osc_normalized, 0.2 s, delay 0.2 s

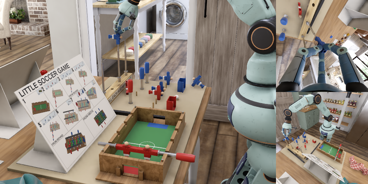R 633 -258 314, 45 0 -89, 89 -4 45, 7, tips 0 -7 146, 12 6 147, -13 6 146. Base. Camera 125 1243 661, 25 -89 -39, -96 -26 -2

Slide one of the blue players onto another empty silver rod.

[0.000, 0.000, -0.002, 0.000, 0.000, 0.000, 1.00, 0.000, -0.006, 0.003, -0.007, 0.001, -0.001, 0.007, 0.000, -0.006, 0.000, 0.000, 0.000]
